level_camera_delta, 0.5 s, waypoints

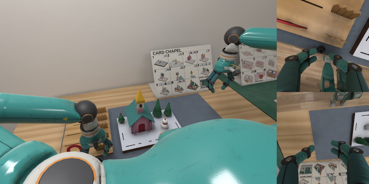R 361 407 597, 0 100 0, -98 0 -20, 42, tips 0 -30 145, 12 29 147, -12 29 147. L -171 550 347, 0 100 0, 88 0 48, 31, tips 0 25 146, 12 -23 147, -12 -23 147. Base. Camera 1429, -1 58 82, 100 3 0

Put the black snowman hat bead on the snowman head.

R500500500500500500501t500500500i500500500m500500500 L497508500500500500501t500500500i500500500m500499500
